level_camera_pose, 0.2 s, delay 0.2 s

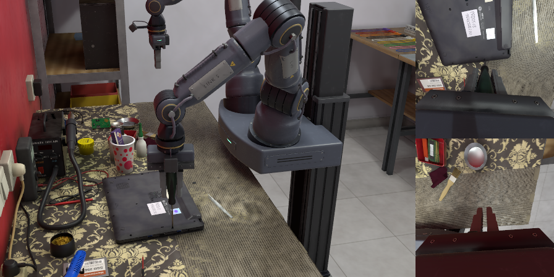R -186 514 1836, 0 100 0, -24 0 97, 8. L -84 621 1065, 0 100 0, 100 0 8, 26. Base. Camera 747, 0 41 91, 100 -1 0
R453629709500600500476500597008 L479655516500600500600500508026 B500500500

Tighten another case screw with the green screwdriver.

R453629709500600500476500597009 L479656516500600500568500427000
